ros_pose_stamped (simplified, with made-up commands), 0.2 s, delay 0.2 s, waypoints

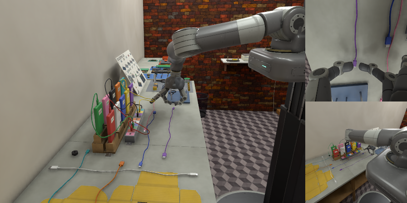R 455 -365 835, 6 -1 -100, 98 -21 6, 13, tips 0 -19 158, 30 125 157, 0 17 160, -30 123 159. Base. Camera 583 951 1338, 0 -94 -34, -100 1 -1
pose: {position: {x: 0.4554, y: -0.3652, z: 0.8351}, orientation: {x: 0.776, y: 0.629, z: 0.021, w: 0.024}}
gripper: {position: 0.0129}
thumb: {thumb_x: 0.0000, thumb_y: -0.0193, thumb_z: 0.1582}
index: {index_x: 0.0303, index_y: 0.1248, index_z: 0.1568}
middle: {middle_x: 0.0000, middle_y: 0.0170, middle_z: 0.1599}
ring: {ring_x: -0.0303, ring_y: 0.1229, ring_z: 0.1586}
base: {forward: 0.0000, left: 0.0000, turn_left: 0.000}

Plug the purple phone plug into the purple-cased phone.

pose: {position: {x: 0.4567, y: -0.3596, z: 0.8042}, orientation: {x: 0.779, y: 0.626, z: 0.017, w: 0.027}}
gripper: {position: 0.0132}
thumb: {thumb_x: 0.0000, thumb_y: -0.0192, thumb_z: 0.1577}
index: {index_x: 0.0303, index_y: 0.1249, index_z: 0.1569}
middle: {middle_x: 0.0000, middle_y: 0.0168, middle_z: 0.1605}
ring: {ring_x: -0.0303, ring_y: 0.1253, ring_z: 0.1563}
base: {forward: 0.0000, left: 0.0000, turn_left: -0.001}
